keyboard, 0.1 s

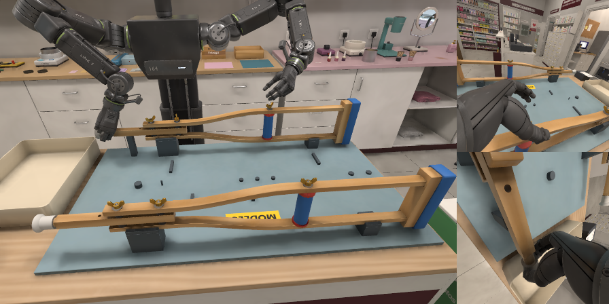R -445 438 790, -64 66 40, 5 55 -83, 22, tips 10 22 104, 19 56 105, 5 58 105, -9 36 47, -18 35 43. L 130 309 828, -76 65 -5, -8 -2 100, 61, tips 13 -2 104, 20 -76 106, 5 -76 105, -9 -34 55, -18 -32 50. Base. Camera 551, -1 55 83, 100 1 0

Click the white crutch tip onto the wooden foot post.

R> x15
